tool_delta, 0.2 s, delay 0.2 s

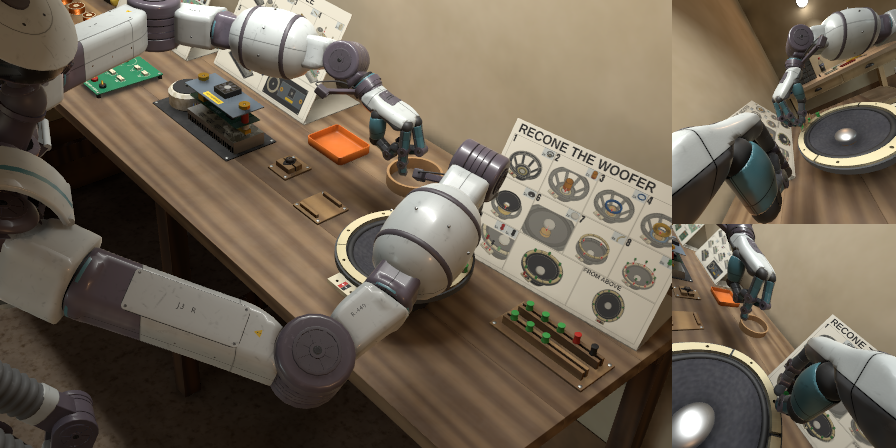R 282 1019 1354, 2 100 7, 32 -7 94, 1, tips 22 48 153, 33 66 153, 9 74 154. L 170 1005 1529, 20 94 -27, -77 32 54, 0, tips 29 -54 100, 26 -59 153, 8 -55 93. Base. Camera 1172, 2 60 80, 100 -3 0

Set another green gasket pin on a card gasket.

R502500500500500500499t499507498i500498499m500495498 L500500500t501499500i499499500m500500500 B500500500
